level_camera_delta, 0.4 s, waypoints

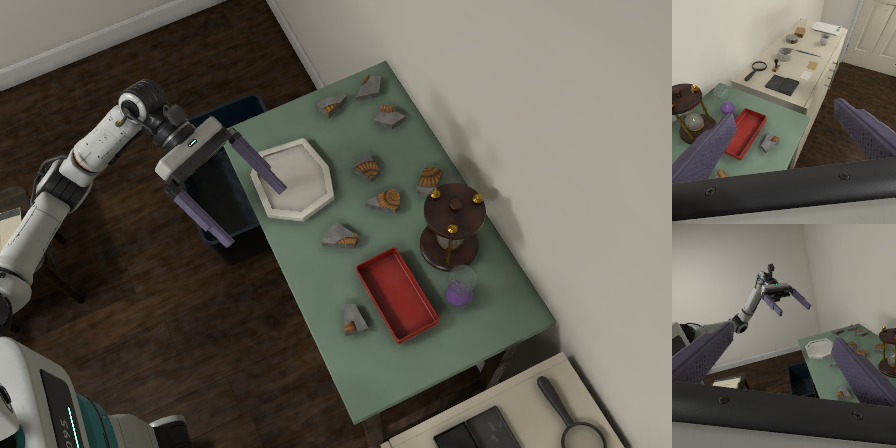R -89 921 96, -36 7 93, 87 38 31, 128. L -224 1009 526, 66 48 -58, -57 -18 -80, 128. Base. Camera 1370, -7 89 44, 100 8 0

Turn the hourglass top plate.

R500500500 L552533479534500513500
